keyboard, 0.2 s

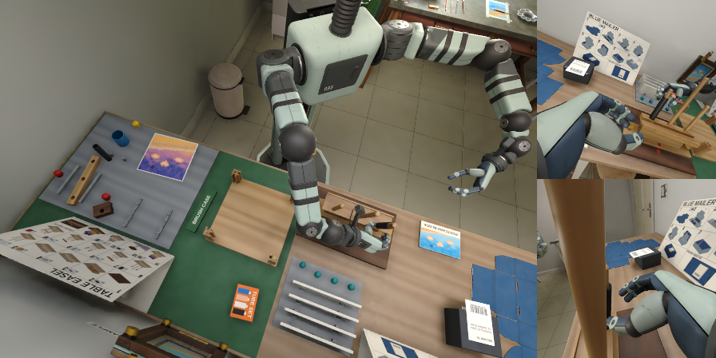R 373 786 188, 63 55 56, 63 7 -77, 34, tips 13 16 105, 20 63 106, 5 63 105, -8 34 55. L 600 712 324, -93 36 5, -5 -26 96, 20, tips 12 -23 105, 18 -55 105, 3 -55 105, -10 -56 102. Base. Camera 962, 3 91 42, 100 -3 0

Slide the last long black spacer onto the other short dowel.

R> a24 r1 s10 x1 L> x1
